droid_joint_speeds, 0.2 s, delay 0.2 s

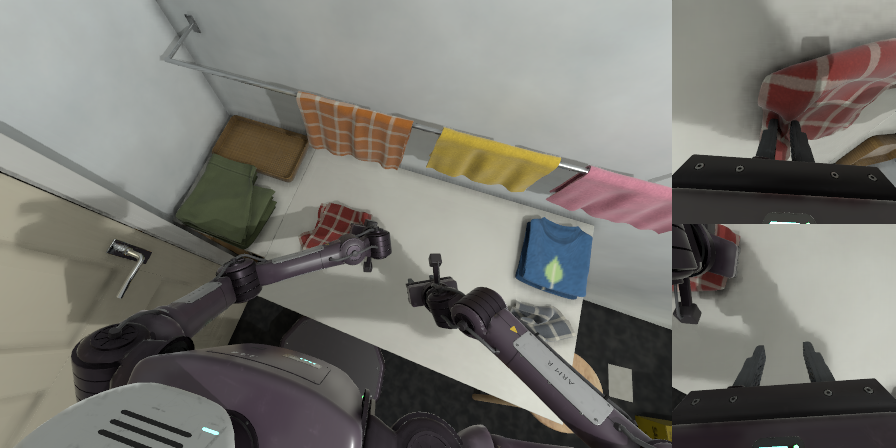R joints 68 84 -97 134 -46 -29 103, 368 -250 144, 36 14 -92, 38 -92 1, 48. L joints 34 -3 -69 64 -4 -87 69, 512 -50 31, 41 32 -86, -10 95 30, 15. Torso joints 822. Base. Camera 218 -125 988, 29 16 -94, 24 -97 -9

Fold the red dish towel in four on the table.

[0.01, -0.10, 0.03, -0.07, -0.05, 0.10, -0.31, 0.57, -0.04, 0.07, 0.08, 0.18, -0.02, -0.04, -0.04, 0.65, 0.000, 0.000, 0.000, 0.00]
